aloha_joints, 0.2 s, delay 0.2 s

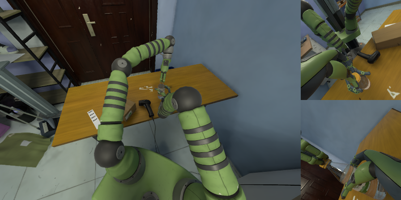R joints -52 71 -17 105 31 -73 82, 655 227 862, 62 79 0, 79 -62 0, 64, tips 15 0 146, 24 79 144, 6 80 144. L joints 16 55 51 58 -35 113 -129, 660 218 968, 11 5 -99, 94 31 12, 28, tips 19 -20 147, 23 -65 144, 6 -60 143. Torso joints 364. Camera 42 34 1472, 57 27 -77, 43 -90 0
[0.271, 0.955, 0.898, 1.009, -0.618, 1.970, -2.257, 0.23, 0.019, -0.020, 0.147, 0.023, -0.065, 0.144, 0.006, -0.060, 0.143, -0.908, 1.241, -0.297, 1.831, 0.538, -1.267, 1.426, 0.55, 0.015, 0.000, 0.146, 0.024, 0.079, 0.144, 0.006, 0.080, 0.144, 0.364]

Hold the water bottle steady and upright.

[0.269, 0.957, 0.891, 1.007, -0.613, 1.975, -2.257, 0.43, 0.017, -0.004, 0.145, 0.023, -0.078, 0.143, 0.006, -0.075, 0.143, -0.906, 1.239, -0.298, 1.832, 0.532, -1.263, 1.429, 0.42, 0.015, 0.012, 0.148, 0.022, 0.068, 0.142, 0.005, 0.074, 0.143, 0.363]
